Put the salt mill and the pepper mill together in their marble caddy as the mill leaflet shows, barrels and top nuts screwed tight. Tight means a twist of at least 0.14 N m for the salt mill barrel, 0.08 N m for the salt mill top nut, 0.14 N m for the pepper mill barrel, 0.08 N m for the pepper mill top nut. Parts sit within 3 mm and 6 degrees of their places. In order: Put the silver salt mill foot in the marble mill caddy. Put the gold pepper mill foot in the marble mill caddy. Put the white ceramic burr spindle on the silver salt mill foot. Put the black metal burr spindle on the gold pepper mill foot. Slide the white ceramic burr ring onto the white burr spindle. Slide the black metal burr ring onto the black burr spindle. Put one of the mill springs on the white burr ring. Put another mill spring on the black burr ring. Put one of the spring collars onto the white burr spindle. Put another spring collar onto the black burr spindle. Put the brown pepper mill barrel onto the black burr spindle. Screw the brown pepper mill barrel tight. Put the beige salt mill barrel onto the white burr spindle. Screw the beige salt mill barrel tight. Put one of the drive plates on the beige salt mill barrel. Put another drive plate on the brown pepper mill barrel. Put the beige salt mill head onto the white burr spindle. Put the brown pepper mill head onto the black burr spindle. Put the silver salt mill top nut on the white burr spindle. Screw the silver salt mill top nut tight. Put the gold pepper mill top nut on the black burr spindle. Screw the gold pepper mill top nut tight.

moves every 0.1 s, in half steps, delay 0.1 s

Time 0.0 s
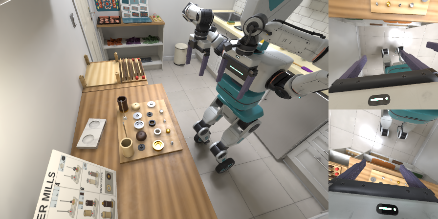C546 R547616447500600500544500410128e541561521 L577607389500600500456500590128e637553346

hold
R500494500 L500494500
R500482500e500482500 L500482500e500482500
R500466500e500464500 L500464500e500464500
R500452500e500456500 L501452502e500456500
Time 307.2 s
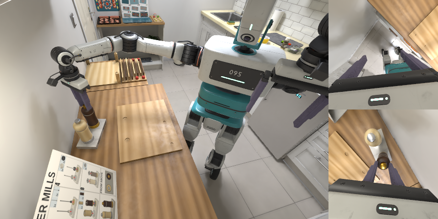C546 R405640385500600500412500548041e458577439 L589589331500600500410500543128e663536335

R500480500500458500500
R500464500499416498500
R500472500499400498500e503484494
R500490500500400500469
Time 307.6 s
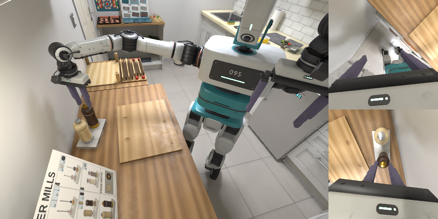C546 R405635385500600500400500510041e458576438 L589589331500600500410500543128e663536335

R500500500500400500500
R501502502500400500500
R500500500500400500500
R500500500500400500500
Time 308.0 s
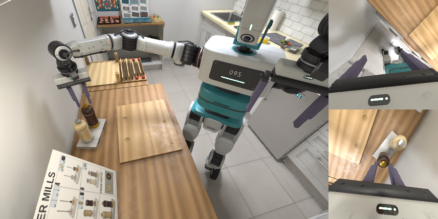C546 R405635385500600500421500439035e458576438 L589589331500600500410500543128e663536335

R500500500500400500500
R498500501500400500500
R498502501500400500500
R500502500500400500500
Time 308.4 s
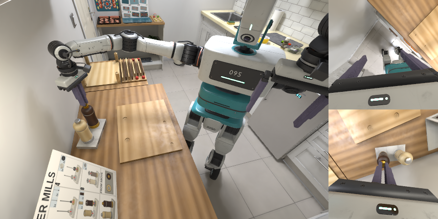C546 R405635385500600499494499400010e458577438 L589589331500600500410500543128e663536335

R500502500501400502500e500492500
R500504500501406502500
R500510500500442500500
R498516501502480499500
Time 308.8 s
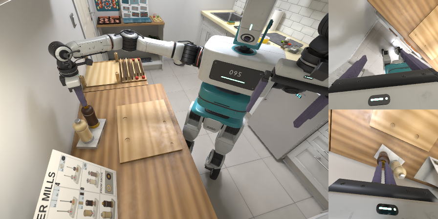C546 R405636386500600500554500416010e458576439 L589589331500600500410500543128e663536335

R498512501
hold
hold
hold
R496516502502550499500
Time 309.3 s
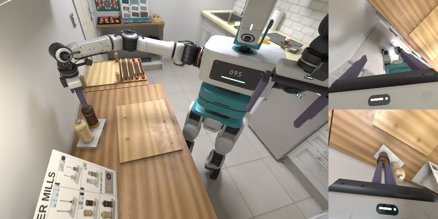C546 R405636385500600500555500417010e458576438 L589589332500600500410500543128e663536335

R495524503502600499500
R494532506504618498500
R494538506504620500500
R492542507504620500500
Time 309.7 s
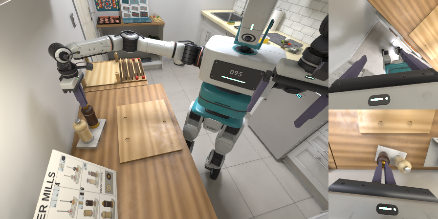C546 R405636385500600500501500400010e458577437 L590589332500600500410500543128e663536335

R492544507504620500500
R493544508504622500500
R493544508504622500500e500504504
R491544509503622501500
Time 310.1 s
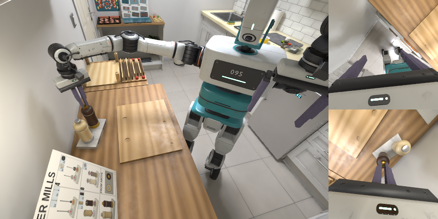C546 R405636385500600501417500445010e458576435 L590589332499600500410500543128e663536335

R491544509503622501500
R493544508504622498500
R493544508504622498500
R492544507504622500500
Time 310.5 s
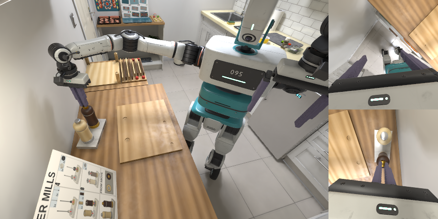C546 R405636385501600501405500530009e458576435 L590589332499600500410500543128e663536335

R493544508504612500500
R493544508504572500500
hold
R492544507504508500500
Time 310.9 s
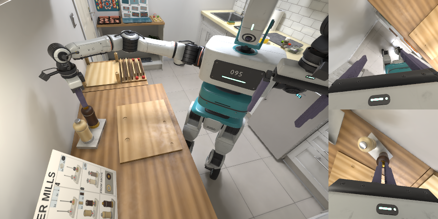C546 R405637385501600500439500580010e458576435 L590589332499600500410500543128e663536335

hold
hold
R497518506e501498506
R500494504504502500500e504486507
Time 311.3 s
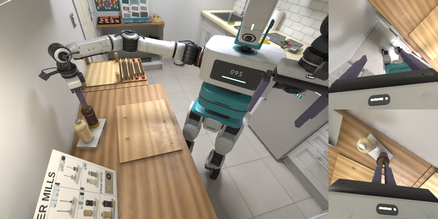C546 R405637385501600500441500581010e458576436 L590589332499600500410500543128e663536335

R503482501
R504472500498502501500
R510468501
R517472507498500501540
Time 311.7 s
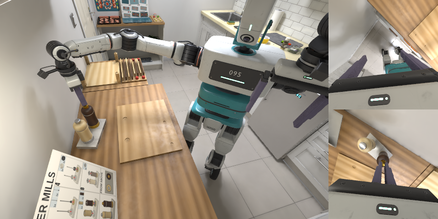C546 R406632385500600501442500582010e459573437 L589589331500600500410500543128e663536335

R543478513500500500540
R571478521500500500540
R587476526500500500540
R593476529500500500540
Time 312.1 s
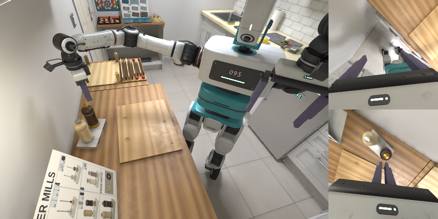C546 R414628388500600500442500582010e459574447 L589589331500600500410500543128e663536335

R596478530499500498540
R596476530501500497540
R591476528501500497540
R584480525501500497540
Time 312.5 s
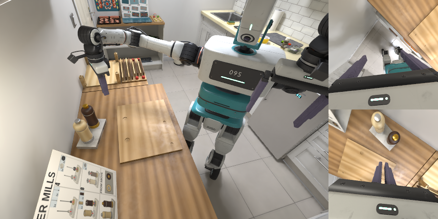C546 R437621395498600500442499581018e461582462 L589589331500600500410500543128e663536335

R565486519503502496540
R543490513503500496540
R522496506
R507500501501500497500
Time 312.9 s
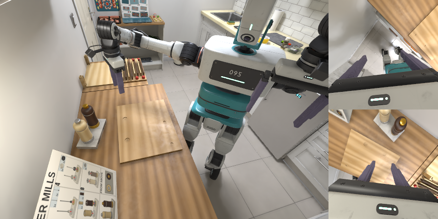C546 R450618398499600500442499581082e462584465 L589589331500600500410500543128e663536335

hold
R500500500
hold
hold
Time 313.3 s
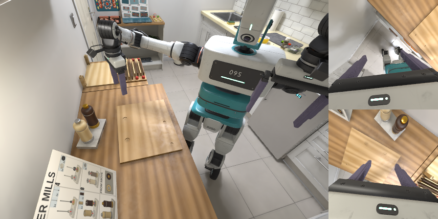C546 R450618398500600500442500582090e462584465 L589589331500600500410500543128e663536335

hold
hold
hold
hold
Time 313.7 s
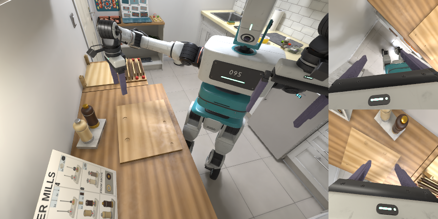C546 R450618398500600500442500582090e462584465 L589589331500600500410500543128e663536335

hold
hold
hold
hold
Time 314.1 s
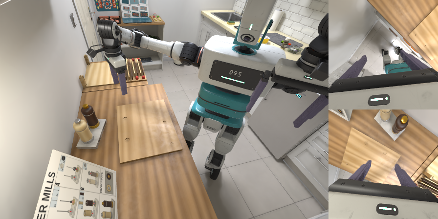C546 R450618398500600500442500582090e462584465 L589589331500600500410500543128e663536335

done
